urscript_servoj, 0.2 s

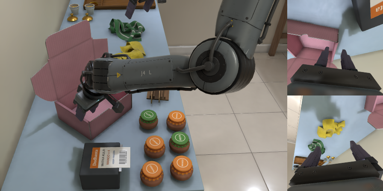R joints -19 35 -22 125 -4 -83 76, 349 -274 283, 35 -22 -91, 58 81 3, 94. L joints 8 27 -36 79 -29 -39 35, 460 173 124, 36 -23 -91, 53 85 0, 40. Torso joints 748. Base. Camera 203 832 754, 8 -77 -63, -99 -11 1
servoj([-0.3265, 0.6098, -0.3771, 2.1783, -0.0643, -1.4406, 1.3253]) # right
rq_move(0) # right
servoj([0.1457, 0.4693, -0.6355, 1.3790, -0.5026, -0.6743, 0.6064]) # left
rq_move(146) # left
set_torso([0.748])
set_base([0.000, 0.000, 0.0000])

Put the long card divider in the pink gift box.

servoj([-0.3276, 0.6089, -0.3760, 2.1785, -0.0646, -1.4398, 1.3244]) # right
servoj([0.1594, 0.4538, -0.6483, 1.3401, -0.4798, -0.6573, 0.5850]) # left
